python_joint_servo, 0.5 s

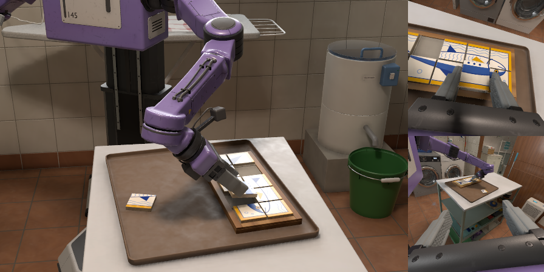R joints 137 128 52 142 115 78 -101, 321 -207 305, 22 95 -23, 93 -13 34, 94. L joints 70 51 96 57 0 136 81, 496 573 65, -44 57 -69, 80 61 0, 54. Torso joints 789. Camera 1464 895 643, -84 -34 -42, -38 93 1
right.servo_j([2.388, 2.239, 0.905, 2.486, 2.015, 1.353, -1.756])
right.gripper.move(0.094)
left.servo_j([1.224, 0.896, 1.673, 0.989, -0.001, 2.378, 1.409])
left.gripper.move(0.054)
torso.move(0.789)

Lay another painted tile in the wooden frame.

left.servo_j([1.180, 0.869, 1.699, 0.945, 0.017, 2.322, 1.447])
left.gripper.move(0.046)
